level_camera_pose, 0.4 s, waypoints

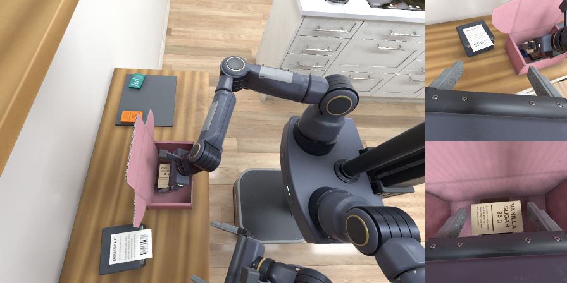R -119 707 207, -61 79 -1, -1 0 100, 103. L 26 544 -21, -76 58 30, 37 0 93, 110. Base. Camera 1614, 6 90 43, 100 -7 0
R470677302439579499499500600103 L507636245424558530537500593110 B500500500

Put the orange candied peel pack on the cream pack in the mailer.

R472666303439579499499500600103 L507636245424557531538500593110 B500499500
